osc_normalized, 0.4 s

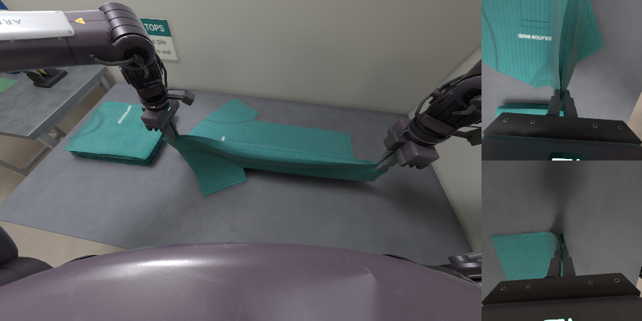R 374 -398 153, 0 0 -100, -98 18 0, 4. L 486 211 151, -1 0 -100, -98 19 1, 6. Base. Head 0 57. Camera 124 -2 567, 54 0 -84, 0 -100 0

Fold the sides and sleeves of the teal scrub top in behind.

[0.263, -0.047, 0.251, 0.000, 0.000, 0.000, 1.00, 0.267, -0.049, 0.250, 0.000, 0.000, 0.000, 0.88, 0.000, 0.000, 0.000, 0.000, 0.000]
